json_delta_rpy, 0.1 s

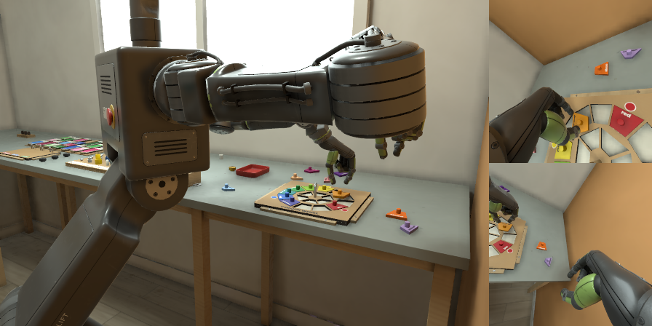R 427 -310 221, 1 0 -100, 100 0 1, 13, tips 15 27 124, 15 67 125, 7 44 74, -10 40 66, -22 39 60. L 573 -25 67, 0 0 -100, -90 44 0, 12, tips 15 -27 125, 15 -66 125, 6 -43 74, -10 -40 66, -22 -39 59. Base. Camera -195 -800 372, 48 85 -23, 87 -49 0

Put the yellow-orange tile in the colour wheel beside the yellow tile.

{"right": {"grip": 0.13}, "left": {"position": {"x": 0.3, "y": 0.6, "z": -5.6}, "grip": 0.14}}
